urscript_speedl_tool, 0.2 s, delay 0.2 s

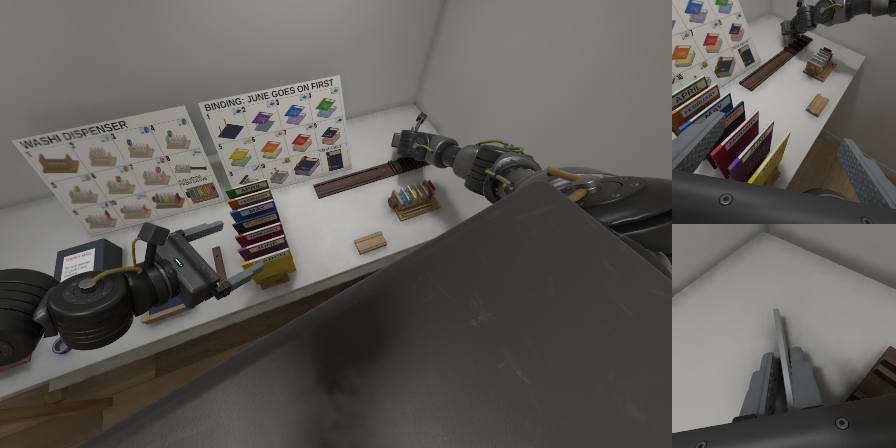R 270 710 763, 20 64 74, 97 0 -26, 15. L -187 447 204, 55 53 65, 74 6 -67, 110. Base. Camera 1536, 0 87 49, 100 0 0

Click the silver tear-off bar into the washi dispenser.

speedl(in_tool([0.026, -0.001, 0.033, 0.00, 0.00, 0.00]), a=5) # right
rq_move(224) # right
speedl(in_tool([0.000, 0.000, 0.000, 0.00, 0.00, 0.00]), a=5) # left
rq_move(0) # left
set_base([0.000, 0.000, 0.00])
